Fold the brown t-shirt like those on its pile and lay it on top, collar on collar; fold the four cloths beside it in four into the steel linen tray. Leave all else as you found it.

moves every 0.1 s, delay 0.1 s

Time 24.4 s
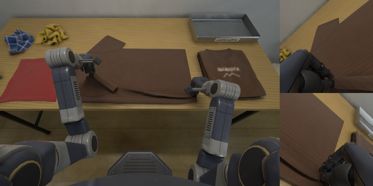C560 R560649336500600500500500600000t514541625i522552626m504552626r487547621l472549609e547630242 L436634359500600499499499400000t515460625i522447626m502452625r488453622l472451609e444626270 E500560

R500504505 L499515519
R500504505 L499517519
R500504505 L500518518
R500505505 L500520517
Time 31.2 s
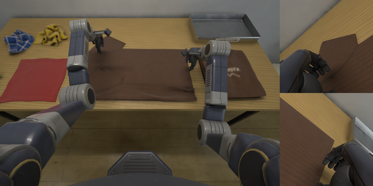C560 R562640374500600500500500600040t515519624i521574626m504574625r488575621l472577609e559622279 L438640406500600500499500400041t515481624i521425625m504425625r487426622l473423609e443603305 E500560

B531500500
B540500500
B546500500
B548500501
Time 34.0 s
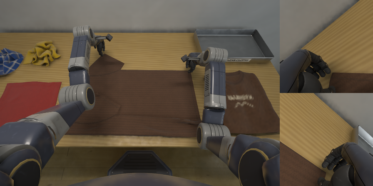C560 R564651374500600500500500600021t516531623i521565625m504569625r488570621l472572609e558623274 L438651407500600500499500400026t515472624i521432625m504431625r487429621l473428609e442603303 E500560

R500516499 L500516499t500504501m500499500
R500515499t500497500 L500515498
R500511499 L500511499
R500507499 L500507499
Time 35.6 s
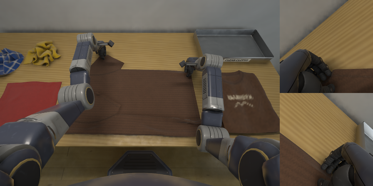C560 R564657374500600500500500600015t515529625i521559626m504559625r488560621l472561609e558624273 L439657408500600500499500400014t515468624i521438625m504440625r487440621l472439609e442602304 E500560

Rt500506500i500494500m500495500r500495500l501495500 Li500504500m500505500r500505500l500505500
Rt500507500i500494500m500495500r500495500l501495500 Lt500495500i500504500m500505500r500505500l500505500
Rt500507500i500494500m500495500r500495500l500495500 Lt500494500i500504500m500506500r500505500l500505500
Rt500508499i500494499m500495500r500495500l500495500 Lt500494499i500504500m500506499r500505500l500505500
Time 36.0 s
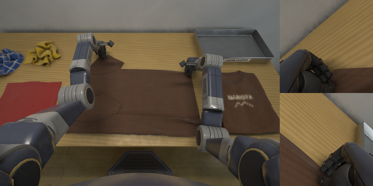C560 R564657374500600500500500600005t515533625i521553626m504553626r488554622l472555609e558624274 L439657408500600500499500400005t515465625i521443625m504447626r487446622l472445609e442602304 E500560

R500504499t500509499i500494498m500494500r500495500l500495500 Lt500493499i500505500m500506499r500505500l500505500
Rt501506498i500497499m500499499r500494500l500495500 Lt500493500i500505500m500505500r500505500l501505500
Rt502520493i499490496m501495497 Lt500494500i500505500r500504500
Rt504535485i498482492m501491495 Lt500498499i500506499
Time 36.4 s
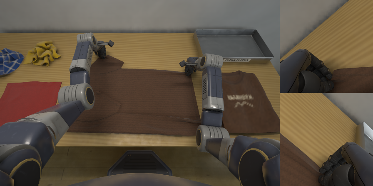C560 R564657374500600500500500600000t515535625i521551626m504551626r488548622l472549609e557624273 L439657408500600500499500400000t515462626i521447626m504451626r487452622l472451609e442602304 E500560

Rt506543477i497477488m501488493 Lt500496499
Rm501489494 Lt502480493i499509496m501506497
Lt504465485i498515493m501509495
Lt506456476i498521489m501512493
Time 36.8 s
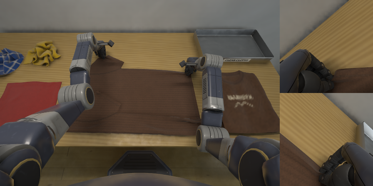C560 R564657374500600500501500600000t515537625i522550626m508550625r488547622l472548609e557624273 L439657408500600500499500400000t515461626i520448626m504452626r487453622l473451609e442602304 E500560

Lt506457476
Li501523489
hold
hold
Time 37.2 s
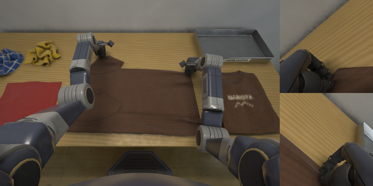C560 R564657374500600500501500600000t515537625i522551626m508550625r488547622l472548609e558624273 L438657408500600500499500400000t517460625i522447626m506452626r487453622l473451609e442602304 E500560

hold
hold
L500503498
hold
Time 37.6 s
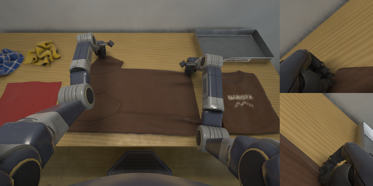C560 R564657374500600500500500600000t515537625i522551626m508550625r488547622l472548609e557624273 L438657408500600500499500400000t515456624i522447626m505457624r487453622l473451609e442603304 E500560

hold
hold
hold
Lt505463478
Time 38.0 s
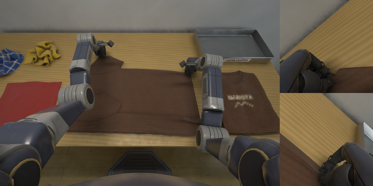C560 R564657374500600500500500600000t515537625i522551626m508550625r488547622l472548609e557624273 L438657408500600500499500400000t515456624i522447626m505457624r487453622l473451609e442603304 E500560

hold
hold
hold
hold
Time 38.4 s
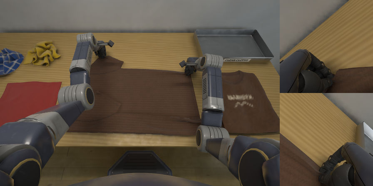C560 R564657374500600500500500600000t515537625i522551626m508550625r488547622l472548609e557624273 L438657408500600500499500400000t515456624i522447626m505457624r487453622l473451609e442603304 E500560

hold
hold
hold
hold
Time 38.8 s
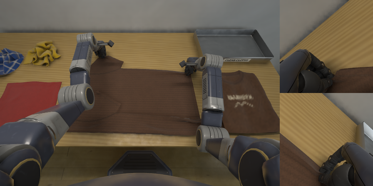C560 R564657374500600500500500600000t515537625i522551626m508550625r488547622l472548609e557624273 L438657408500600500499500400000t515456624i523447626m505456624r487453622l473451609e442603304 E500560

hold
hold
hold
R499501498 L500498497
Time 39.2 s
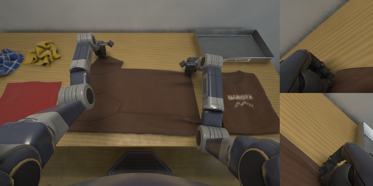C560 R564657374500600500500500600000t515537625i522551626m508550625r488547622l472548609e557624273 L438657408500600500499500400000t515456624i523447626m505456624r487453622l473451609e442603304 E500560

R499499498 L500492496
R500495497 L500484495
R500491496 L500477492
R500488495 L500473489500501500500
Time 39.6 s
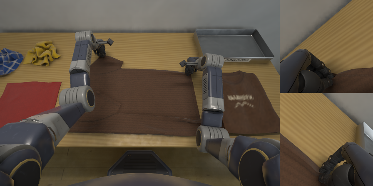C560 R564655373500600500500500600000t515537625i522551626m508550625r488547622l472548609e557624272 L438651405500600500500500400000t515456624i523447626m505456624r487453622l473451609e442605301 E500560

R500488494 L500473487
R500490494 L500475486
R500491494 L500477485
R500492493 L500478482
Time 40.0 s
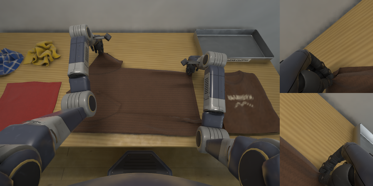C560 R564651371500600500500500600000t515537625i522551626m508550625r488547622l472548609e557624272 L438641400500600500499500400000t515456624i523447626m505456624r487453622l473451609e443608298 E500560

R500492491 L499478479
R500492490 L499480477
R500492490 L499482475
R500494490 L500484474
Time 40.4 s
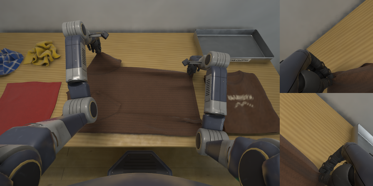C560 R564648367500600500500500600000t515537625i522551626m508550625r488547622l472548609e557625270 L438632390500600500499500400000t515456624i523448626m506456624r487453622l473451609e444612294 E500560

R500495490 L500486474
R500495490 L500489473
R500496489 L499490473
R500497489 L499491472
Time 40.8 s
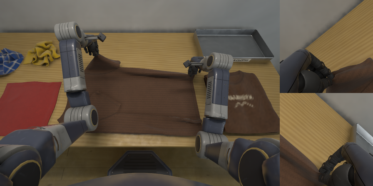C560 R564646363500600500501500600000t515537625i522551626m508550625r488547622l472548609e556626267 L438627379500600500499500400000t515456624i523448626m505456624r487453622l473451609e444617288 E500560

R500497489 L499492471
R500497488 L500493471
R500497488 L500494471
R500497488 L500495471
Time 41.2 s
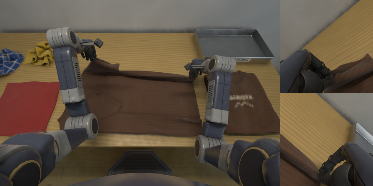C560 R564645359500600500500500600000t515537625i522551626m508550625r488547622l472548609e555627264 L438624367500600500499500400000t515456624i523448626m506456624r487453622l473451609e444621281 E500560

R500499488 L499496471
R500500489 L499499471
R500500489 L499502471
R499501489 L499505471
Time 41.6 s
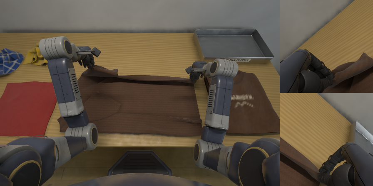C560 R564645354500600500501500600000t515537625i522551626m508550625r488547622l472548609e554628260 L438624354500600500499500400000t515456624i522448626m506456624r487453622l473451609e444625273 E500560

R499501489 L500507471
R500502489 L500509471
R500502490 L500511472
R500503490 L499512473
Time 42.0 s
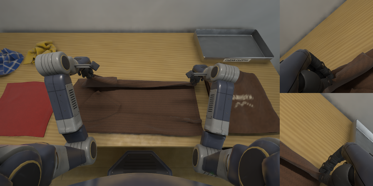C560 R564646350500600500500500600000t515537625i522551626m508550625r488547622l472548609e553629256 L437627342500600500499500400000t515456624i523447626m506456624r487453622l473451609e443629261 E500560

R500503490 L499513473
R500504490 L499513474
R500504491 L500514475
R500504491 L500515476
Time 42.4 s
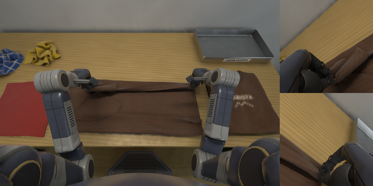C560 R564648346500600500500500600000t515537625i522551626m508550625r488547622l472548609e551630252 L437633331500600500499500400000t515456624i523447626m505456624r487453622l473451609e443630246 E500560

R500504491 L500516477
R500505492 L499517478
R500506492 L499518479
R500506493 L500521479
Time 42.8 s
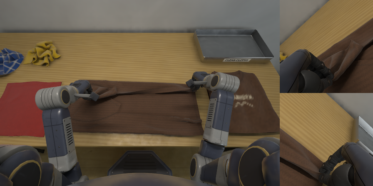C560 R564650343500600500501500600000t515537625i522551626m508550625r488547622l472548609e549630248 L437641322500600500499500400000t515456624i523447626m506456624r487453622l473451609e442629230 E500560

R500507493 L500522480
R500507493 L499521482
R500506494 L499519485
R500505495 L500516488
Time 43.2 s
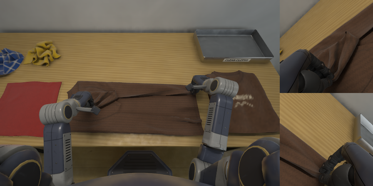C560 R564653340500600500501500600000t515537625i522551626m508550625r488547622l472548609e548630245 L437650314500600500499500400000t515456624i523447626m506456624r487453622l473451609e442624216 E500560

R500503497 L500512492
R500502498 L500506495
hold
hold
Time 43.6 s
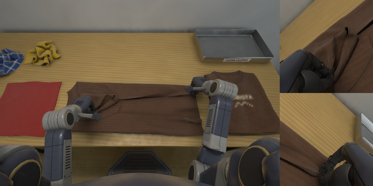C560 R564654340500600500500500600000t515537625i522551626m508550625r488547622l472548609e547630244 L437653312500600500499500400000t515456624i523447626m506456624r487453622l473451609e442623212 E500560

hold
hold
hold
hold
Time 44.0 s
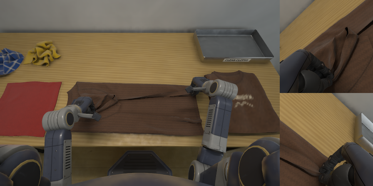C560 R564654340500600500500500600000t515537625i522551626m508550625r488547622l472548609e547630244 L437653312500600500499500400000t515456624i523447626m506456624r487453622l473451609e442623212 E500560

hold
hold
hold
hold
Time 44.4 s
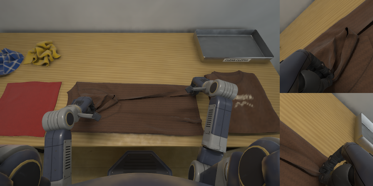C560 R564654340500600500500500600000t515537625i522551626m508550625r488547622l472548609e547630244 L437653312500600500499500400000t515456624i523447626m506456624r487453622l473451609e442623212 E500560

hold
hold
hold
hold
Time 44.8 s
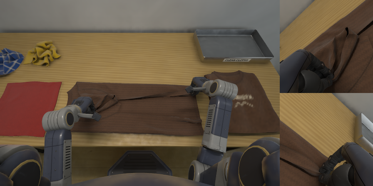C560 R564654340500600500500500600000t515537625i522551626m508550625r488547622l472548609e547630244 L437653312500600500499500400000t515456624i523447626m506456624r487453622l473451609e442623212 E500560

hold
hold
hold
hold
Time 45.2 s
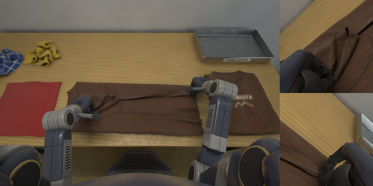C560 R564654340500600500500500600000t515537625i522551626m508550625r488547622l472548609e547630244 L437653312500600500499500400000t515456624i523447626m506456624r487453622l473451609e442623212 E500560

hold
hold
hold
hold
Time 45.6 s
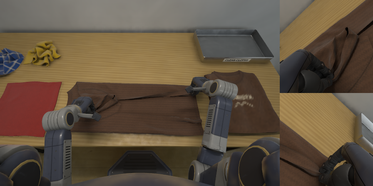C560 R564654340500600500500500600000t515537625i522551626m508550625r488547622l472548609e547630244 L437653312500600500499500400000t515456624i523447626m506456624r487453622l473451609e442623212 E500560

R500499497 L500499497
R500499495t504535483i497482492m497492496r499503500l500504500 L500499495t505471484i497517492m499505497r500497500l499497500
R500499494t501513494i499501499m496504499r500508500l499510501 L500499494t502493495i498499499m499491501r500492500l498490501
R500498495t500492499i499514501m497517501r500517501l499521501 L500499493t501515500i499491498m499480502r500482501l499478501
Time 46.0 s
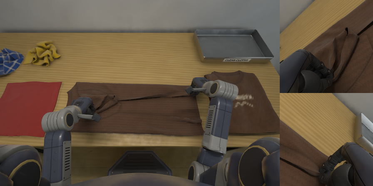C560 R564654338500600500500500600000t515537625i522551626m506551625r487550621l472552609e547630243 L437653311500600500499500400000t514454623i520444627m504455624r487450621l472448609e442622211 E500560

R500498495t500486500i500518500m498518501r500520500l500520500 L500499494t501524502i501488499m499478503r500481501l500482500
R500498495t500482501i499518499m499516500r500514500l501513499 L500498495t500527502i500486498m500486501r501487500l501490499
R500497495t500490500i499509498m499507499r500508499l501505499 L500497495t500513501i500490500m500491500r500493499l501494499
R500496496t500497500i499503499m500502499r500503500 L500496496t500503500i500496500
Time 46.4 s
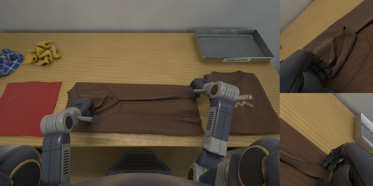C560 R564653337500600500500500600032t515523624i521571625m504570625r487569622l472571609e546630242 L437652309500600500499500400031t515478624i521430625m504434625r488432622l472430609e442621209 E500560

R500496496i500499500 L500495496t500498500i500500501r500498500
R500496496 L500495496
R500495497t500501500 L500495496i500501500
R500495497 L500495497
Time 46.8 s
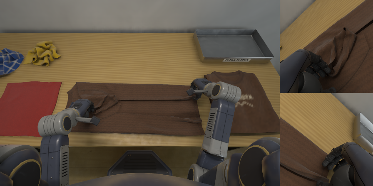C560 R564652335500600500500500600032t515523624i521570625m504570625r487570622l472572609e546630241 L437650308500600500499500400031t515477624i521430626m504430626r488430622l472427609e443620208 E500560

R500495497 L499495497
R500495497 L499495497
R500495498 L500495497
R500494498 L500495497
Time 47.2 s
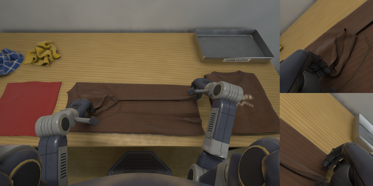C560 R564650334500600500500500600031t515524624i521570625m504570625r487570622l472572609e546630241 L437648307500600500499500400031t515476624i521430625m504430626r488430622l472427609e443620208 E500560

R500494498 L500495497
R500495498 L500495497
R500497499
hold
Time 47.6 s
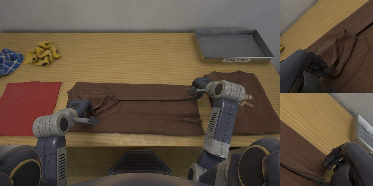C560 R564648334500600500500500600031t515524624i521570625m504570625r487570622l472572609e546630242 L437647306500600500499500400031t515476624i521430625m504430626r488430622l472427609e443620207 E500560

hold
hold
R500499499
hold
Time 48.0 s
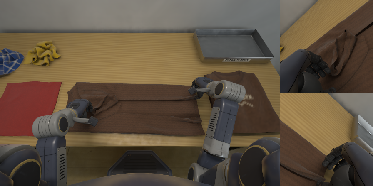C560 R564648334500600500500500600031t515524624i521570625m504570625r487570622l472572609e546630242 L437647306500600500499500400031t515476624i521430625m504430626r488430622l472427609e443620207 E500560

hold
hold
hold
R499499492 L500498506
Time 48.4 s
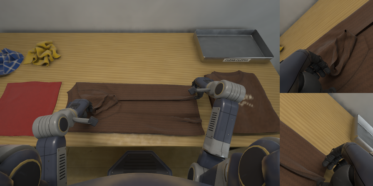C560 R564648334500600500500500600031t515524624i521570625m504570625r487570622l472572609e546630242 L437647306500600500499500400031t515476624i521430625m504430626r488430622l472427609e443620207 E500560

R498497483 L501497515
R498497474e494498477 L501497524
R498497468 L501497530
R497497461 L502497536
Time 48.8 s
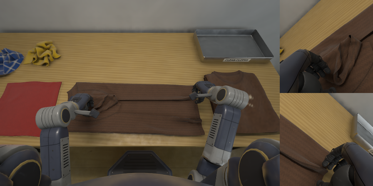C560 R563647324500600500500500600031t515524624i521570625m504570625r487570622l472572609e544629233 L437646316500600500499500400031t515476624i521430625m504430626r488430622l472427609e442626220 E500560

R497498458 L504497539
R497499458 L504498540
R497500458 L503500540
R496503456 L504504542
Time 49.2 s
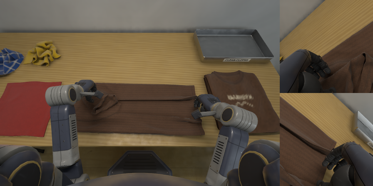C560 R561646306500600500500500600031t515524624i521570625m504570625r487570622l472572609e538623214 L439645334500600499499499400031t515476624i521430625m504430626r488430622l472427609e443630240 E500560

R496508456 L504508542
R497513469 L505513529
R499516485 L506516512
R500516497 L506517497
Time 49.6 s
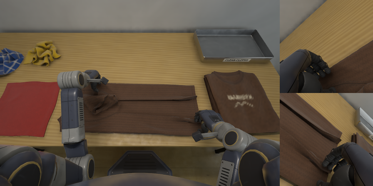C560 R560651294500600500500500600031t515524624i521570625m504570625r487570622l472572609e532612198 L441651347500600499499499400031t515476624i521430625m504430626r488430622l472427609e443630251 E500560

R500515503 L506515490
R500509503 L504508491
L501502496
hold
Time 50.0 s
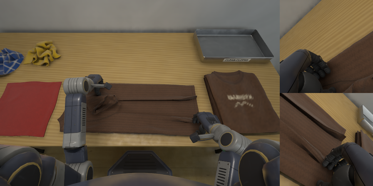C560 R560655295500600500500500600031t515524624i521570625m504570625r487570622l472572609e532612198 L443655344500600500499500400031t515476624i521430625m504430626r488430622l472427609e443630246 E500560

hold
R500500502 L501500496
R500500504 L504500493
R500500506 L506500489
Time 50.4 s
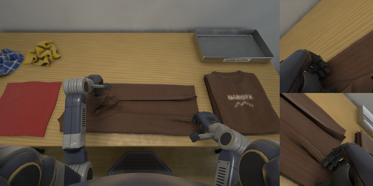C560 R560655296500600500500500600031t515524624i521570625m504570625r487570622l472572609e533613199 L443655343500600500499500400031t515476624i521430625m504430626r488430622l472427609e443630244 E500560

R500501508 L507500486
R500501510 L509500484
R500501511 L510500483
R500500512 L510500482
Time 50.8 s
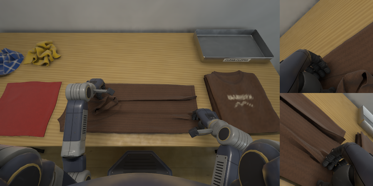C560 R560656300500600500500500600031t515524624i521569625m504570625r487570622l472572609e534617203 L447655336500600500499500400031t515476624i521430625m504430626r488430622l472427609e442630238 E500560

R500500512 L510500481
R500500512 L510500481
R500500512 L510500482
R500500512i500501501 L510500482
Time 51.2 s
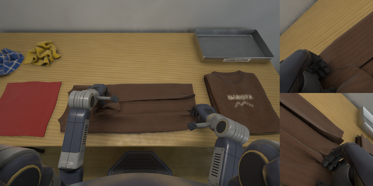C560 R560656306500600500500500600031t515524624i521569625m504570625r487570622l472572609e537620209 L451655329500600500499500400031t515476624i521430625m504430626r488430622l472427609e440629230 E500560

R500500513 L511500481
R500500514 L511500481
R500500514 L511500481
R500500513m499500501 L510500481
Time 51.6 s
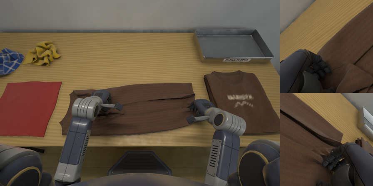C560 R560656312500600500500500600031t515524624i521569626m504570625r487570622l472572609e539624215 L456655321500600500499500400031t515476624i521430625m504430626r488430622l472427609e437626222 E500560

R500500513 L510500482
R500499512 L510500483
R500499512i501501500 L509499484
R500496511 L508496485
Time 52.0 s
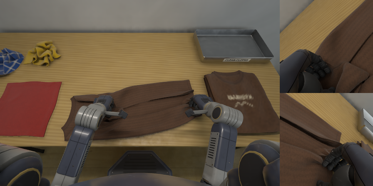C560 R560656317500600500500500600031t515524624i521569626m503570626r487570622l472572609e541626221 L460655313500600500499500400031t515476624i521430625m504430626r488430622l472427609e435624216 E500560

R500491509i501501499 L507492485e492495493
R500487507m501500499 L506488487
R500485506i499500500 L505486490
R500487505 L504488492
